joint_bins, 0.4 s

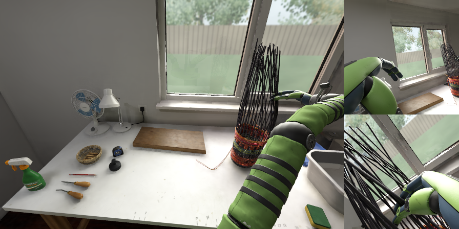R joints 77 32 -38 45 100 90 -15, 264 -937 484, 85 40 -34, 44 -90 4, 8, tips 15 31 146, 23 53 144, 6 54 144. L joints 15 31 21 64 50 78 -66, 666 148 519, -15 -72 -68, -42 67 -61, 118, tips 15 27 141, 23 -110 144, 6 -110 144. Torso joints 541. Head -40 29. Camera 42 -60 801, 67 -56 -49, -64 -77 0

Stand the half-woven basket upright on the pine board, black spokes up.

128 127 128 130 129 127 126 18 128 128 128 128 128 128 128 127 128 128 128 128 128 128 128 128 255 128 128 128 128 128 128 128 128 128 128 128 128
